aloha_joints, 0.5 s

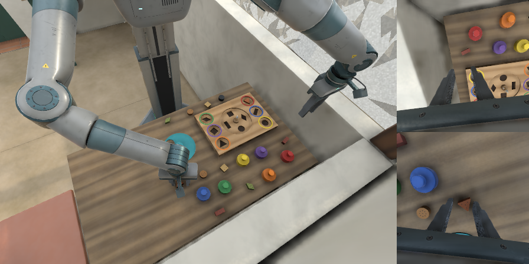R joints 72 21 -105 76 -102 66 -99, 646 -120 28, 0 0 -100, -36 -93 0, 47. L joints 103 -15 124 94 78 59 114, 612 427 213, 0 0 -100, 10 -99 0, 38. Torso joints 893. Base. Camera 855 -150 804, -45 21 -87, 37 93 3
[1.792, -0.256, 2.164, 1.638, 1.365, 1.027, 1.986, 0.30, 1.263, 0.373, -1.830, 1.330, -1.788, 1.149, -1.727, 0.37, 0.893, 0.000, 0.000, 0.000]

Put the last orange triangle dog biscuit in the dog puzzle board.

[1.792, -0.256, 2.164, 1.638, 1.365, 1.027, 1.986, 0.30, 1.255, 0.368, -1.833, 1.321, -1.791, 1.142, -1.738, 0.21, 0.893, 0.000, 0.000, 0.000]
